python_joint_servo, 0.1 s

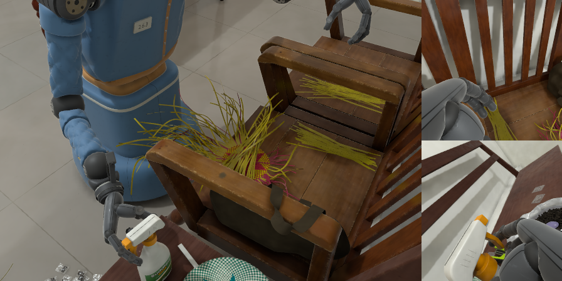R joints 14 11 23 105 6 -26 95, 637 -478 160, 93 26 -24, 24 -96 -13, 49, tips 17 4 123, 28 95 125, 6 44 75, -13 41 66. L joints 75 34 -16 94 61 -100 44, 690 251 356, -20 -52 -83, -96 -6 26, 60, tips 17 -9 124, 27 -85 125, 6 -85 125, -16 -85 121. Torso joints 62. Camera 991 -699 859, -45 55 -71, 78 63 0
right.servo_j([0.248, 0.191, 0.399, 1.828, 0.107, -0.448, 1.663])
right.gripper.move(0.049)
right.move_thumb(0.017, 0.004, 0.123)
right.move_index(0.028, 0.095, 0.125)
right.move_middle(0.006, 0.044, 0.075)
right.move_ring(-0.013, 0.041, 0.066)
left.servo_j([1.302, 0.591, -0.282, 1.641, 1.057, -1.745, 0.776])
left.gripper.move(0.060)
left.move_thumb(0.017, -0.009, 0.124)
left.move_index(0.027, -0.085, 0.125)
left.move_middle(0.006, -0.085, 0.125)
left.move_ring(-0.016, -0.085, 0.121)
torso.move(0.062)

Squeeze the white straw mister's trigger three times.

right.servo_j([0.248, 0.190, 0.399, 1.830, 0.106, -0.450, 1.662])
right.gripper.move(0.047)
right.move_index(0.028, 0.091, 0.125)
right.move_middle(0.006, 0.044, 0.074)
left.move_ring(-0.016, -0.086, 0.121)
